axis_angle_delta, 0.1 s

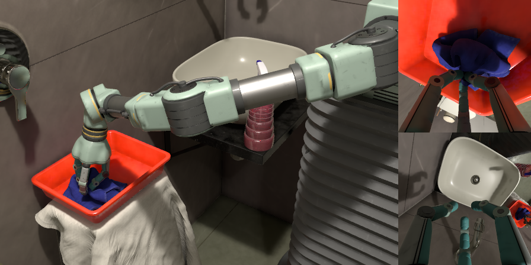R 591 -198 1166, 0 0 -100, 0 100 0, 30, tips 0 -23 147, 20 12 147, -20 12 147. L 599 524 741, 12 22 -97, -45 -86 -25, 6, tips 0 8 147, 12 -4 148, -9 -8 148. Camera -185 1056 1482, 52 -66 -54, -79 -61 -1

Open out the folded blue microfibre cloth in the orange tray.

right position: 0.0 0.0 0.0; rotation: 0.74 -0.68 -0.02 0.1; gripper: 3.0; thumb: 0.0 0.0 0.0; index: 0.0 0.0 0.1; middle: 0.0 0.0 0.1
left position: -0.1 1.4 -1.2; rotation: 0.52 -0.78 -0.35 0.3; gripper: 0.0; thumb: 0.0 -0.4 -0.2; index: -0.8 0.2 -0.3; middle: 0.6 0.6 -0.4
